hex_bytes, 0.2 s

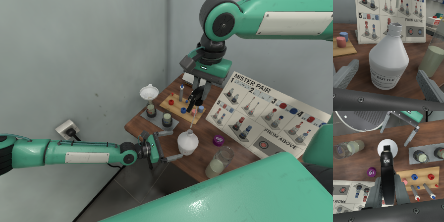R 107 303 330, 0 100 -1, -83 0 55, 21. L 38 577 297, 93 22 31, 31 0 -95, 110. Base. Head -18 49. Camera 667, 0 76 65, 100 0 0

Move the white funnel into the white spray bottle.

800800800800800800FFF7F480260480080080000C800800800800800
